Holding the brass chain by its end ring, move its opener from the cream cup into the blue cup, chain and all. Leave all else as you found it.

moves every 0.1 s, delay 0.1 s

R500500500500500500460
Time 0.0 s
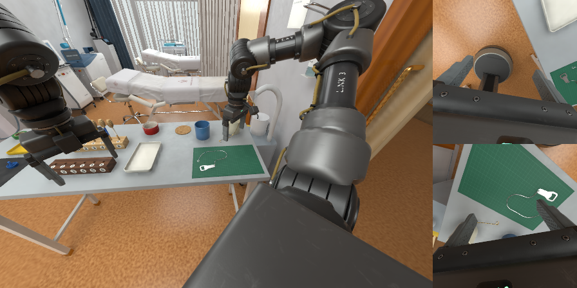C540 R518591378500600500436500423110e572503353 L416573313500600500564500577110e414504251

R497502506500502500460
R493505515500506500460
R487510528500510500460
R481515540500513500460
R478521547500515500464
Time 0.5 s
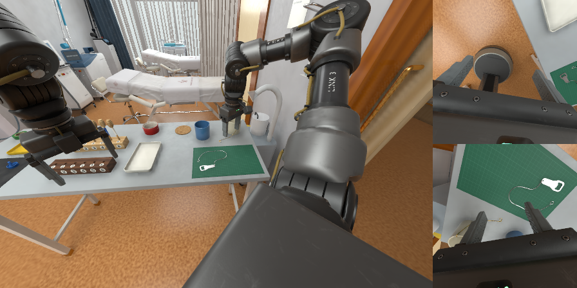C540 R514594386500600500429500430063e567504355 L415573313500600500564500577110e414504251

R478526547501515500500
R481531541501515500500
R485534533501515500500
R490533523501513500500
R494529513501511501500
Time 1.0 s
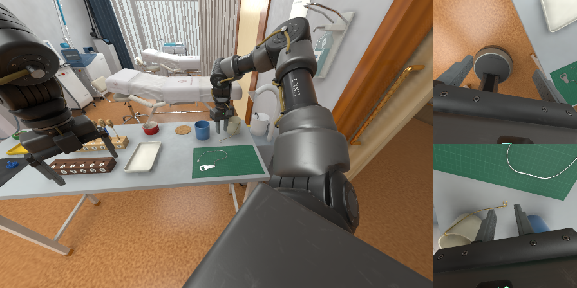C540 R505608405501600499413500450034e548512365 L416573313500600500564500577110e414504251

R497519505501507501500
R500508501
R500501500
hold
hold
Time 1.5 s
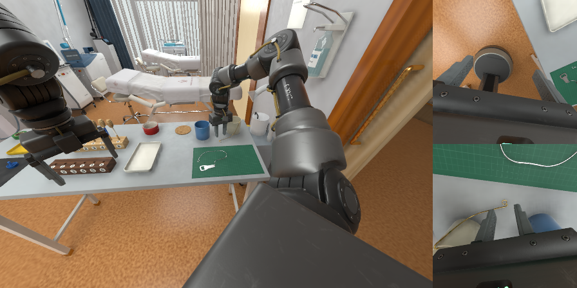C540 R504615408500600500410500457034e545517368 L416573313500600500564500577110e414504251

R502506499500498500492
R503513497500496500500
R503519497500494500500
R502519498500493500500
R501516499500494500500
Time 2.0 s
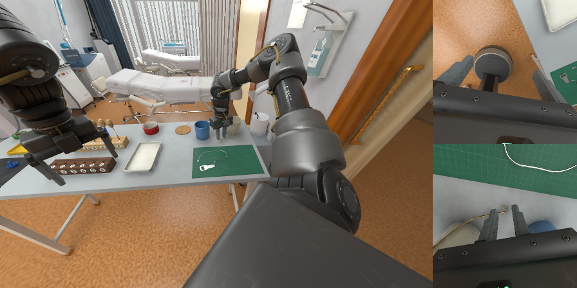C540 R505620407500600500412500452026e545519369 L416573313500600500564500577110e414504251

R500512499500496500500
R500508499500497500500
R500505500
R500505500
R500506500
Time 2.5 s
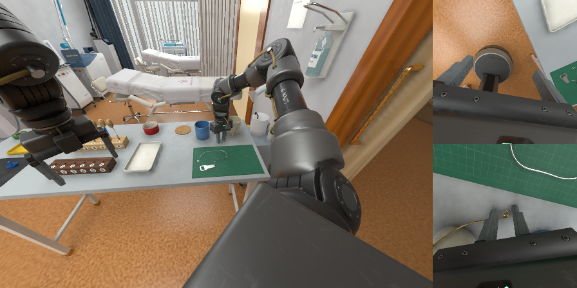C540 R505625407500600500415500447026e545522370 L416573313500600500564500577110e414504251

R500505500
R500503500
hold
hold
R500503500500500500474
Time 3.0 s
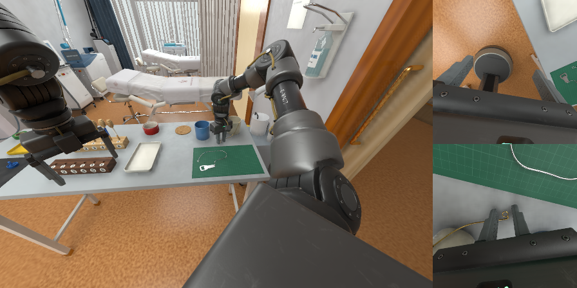C540 R505626407500600500415500447026e544523371 L416573313500600500564500577110e414504251

hold
hold
hold
hold
hold
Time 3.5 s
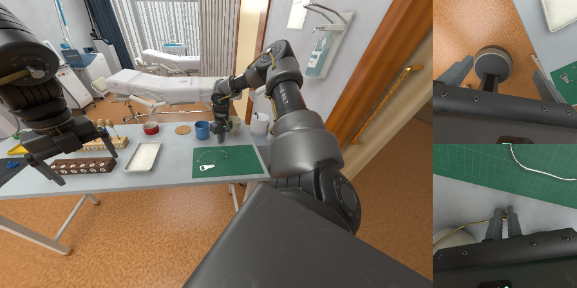C540 R505626407500600500415500447011e544523371 L416573313500600500564500577110e414504251

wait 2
R501498501503496497500
R501491502506492493500
R502480503509487489500
R504471504512484486500
R507465507514481484500
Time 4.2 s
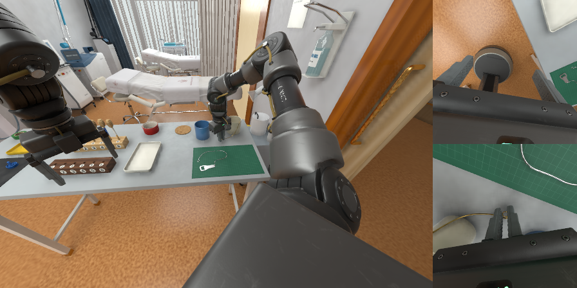C540 R506622407509599510424513437011e541519368 L416573313500600500564500577110e414504251

R509463511514480483500e485476488
R512463515515480483500e493484492
R514465518515480483500e498489494
R515466519515479482500e497486492
R515467519515479482500e501489493
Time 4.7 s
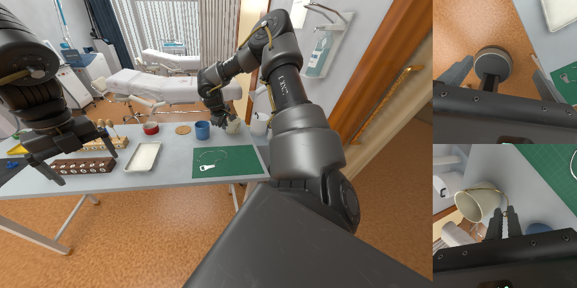C540 R511604415528587541458549424011e536508364 L416574313500600500564500577110e414504251

R515467519515479482500e507492495
R516467520515480483500
R516467520515480483500
R515467519515480483500
R514465518516479482500
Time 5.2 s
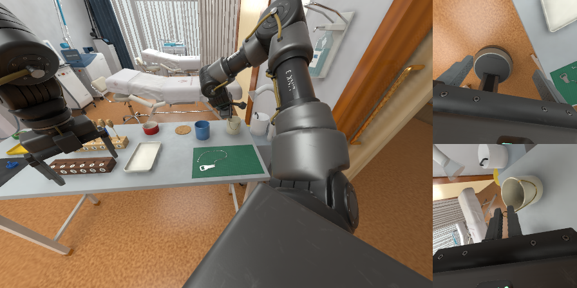C540 R519587424530564571503574433011e539503360 L416573313500600500564500577110e414504251

R512464516516479483500
R511463514515479483500
R509463513515480483500
R508461511515480483500
R506461508515479483500
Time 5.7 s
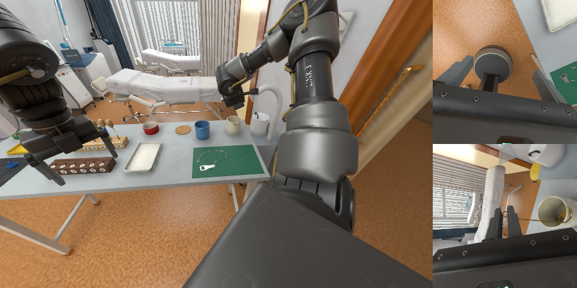C540 R524569432515535593546580463011e551498356 L416573313500600500564500577110e414504251

R504466505513481485500
R502472503512483486500e567518481
R500477502511484487500e559518479
R498481500511484487500e550517479
R497483499511484488500e538514482
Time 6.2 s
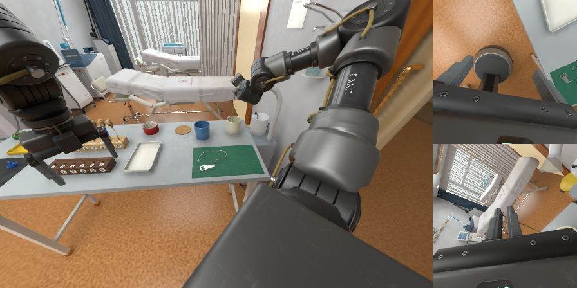C540 R526554435492513599572570497011e581503348 L415573313500600500564500577110e414504251

R498483499510487491500e524509487
R499482499507490493500
R498483499504494496500
R498483499
R499481500
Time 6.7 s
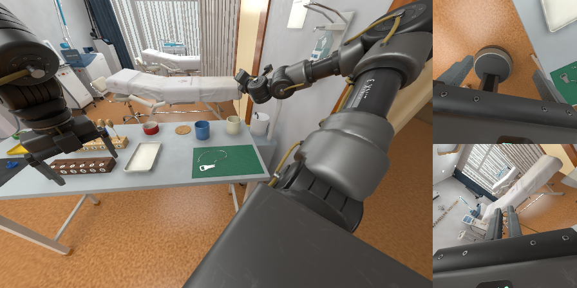C540 R525546434476503597578560517011e592506341 L416573313500600500564500577110e414504251

R500479500
R500475500
R500473499
R500472499
R499471499
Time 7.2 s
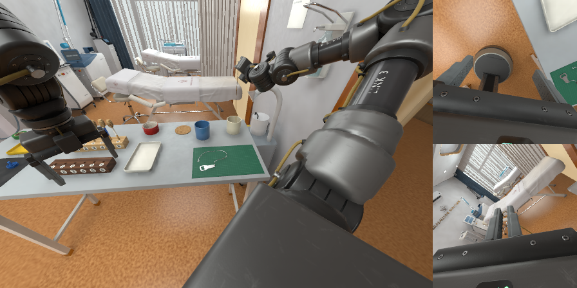C540 R525535434476503597578560518011e591499336 L416573313500600500564500577110e414504251

R499467500e498488488
R499461500e502491488
R497455498e503494490
R492454496e500495494
R483458494500501500500e495497501
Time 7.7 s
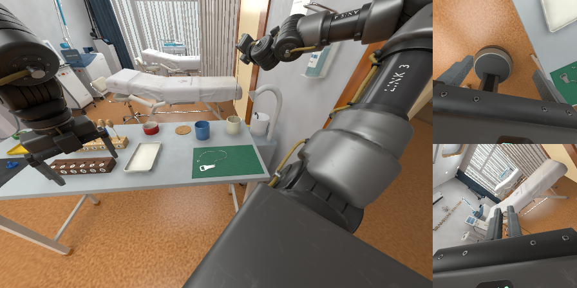C540 R524516434476503597578560517011e591493329 L415574313500600500564500577110e414504251

R474468493e487496507
R467482491e480493511
R463494490e476492513
R461499488e473491514
R461500488e471493515
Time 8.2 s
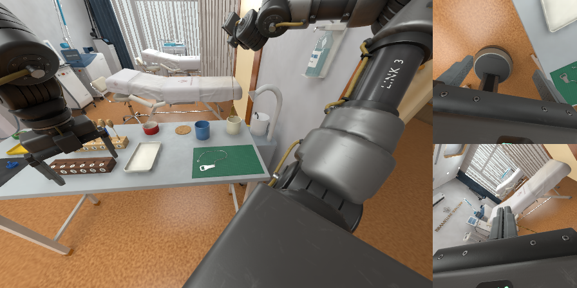C540 R510505430477504597579560517001e584490333 L416573313500600500564500577110e414504251

R461500488e470495516
R461500489e469497516
R461500489e467497516
R462499489e466497514
R466499490e469498512
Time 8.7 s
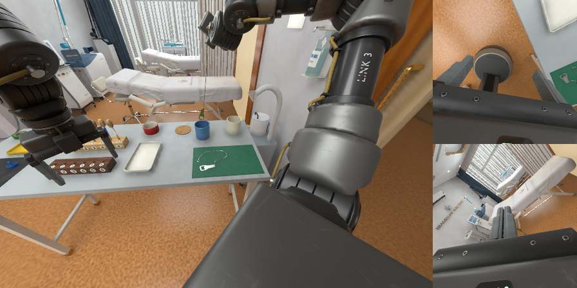C540 R493505425477504597579559517001e568487340 L416573313500600500564500577110e414504251

R472500491e473499509
R481500493e482501507
R489500496e490502505
R495499498e496501503
Re499500501
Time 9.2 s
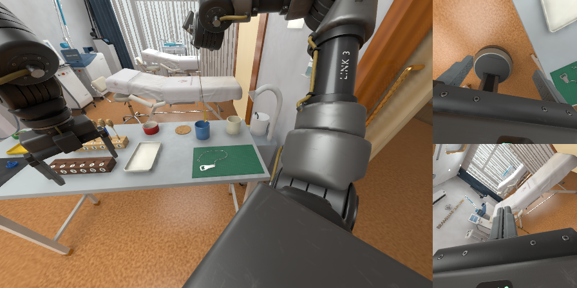C540 R480505421477504597579560517001e556487345 L416573313500600500564500577110e414504251

hold
hold
hold
hold
hold
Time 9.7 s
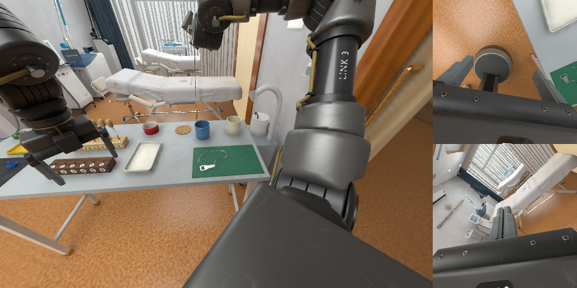C540 R480505421477504597579560517001e556487345 L416573313500600500564500577110e414504251

hold
hold
hold
hold
hold
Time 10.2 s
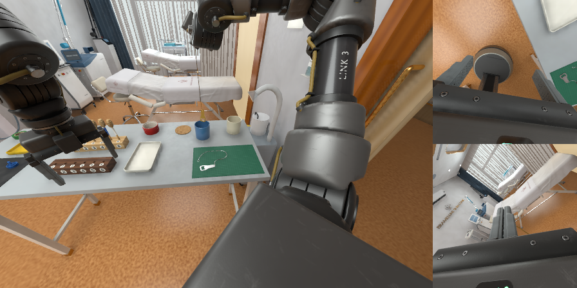C540 R480505421477504597579560517001e556487345 L416573313500600500564500577110e414504251

hold
hold
hold
hold
hold
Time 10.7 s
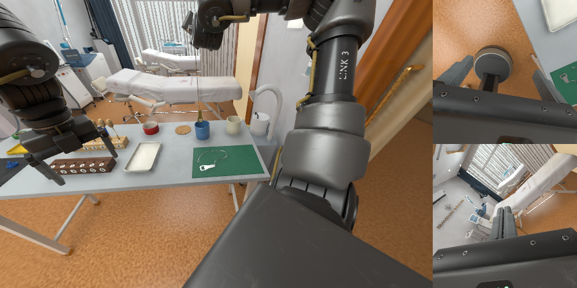C540 R480505421477504597579560517001e556487345 L416573313500600500564500577110e414504251

hold
hold
hold
hold
hold
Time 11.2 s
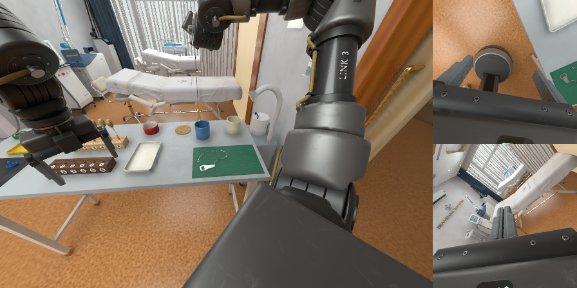C540 R480505421477504597579560517001e556487345 L416573313500600500564500577110e414504251

hold
hold
hold
hold
hold
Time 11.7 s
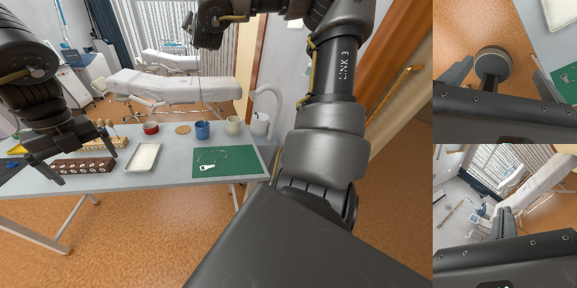C540 R480505421477504597579560517001e556487345 L416573313500600500564500577110e414504251

hold
hold
hold
hold
hold
